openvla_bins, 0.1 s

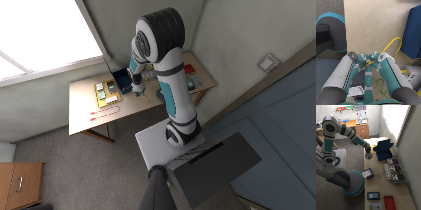R -148 -93 867, -2 46 89, 44 -79 42, 12, tips 0 -14 147, 14 -4 147, 8 11 146, -8 12 147, -13 -4 147. Base. Camera 1692, 0 -46 -89

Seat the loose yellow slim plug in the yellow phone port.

126 132 127 128 134 141 20 128 128 128 128 128 128 128 128 128 128 128 128 128 128 128 128 128 128
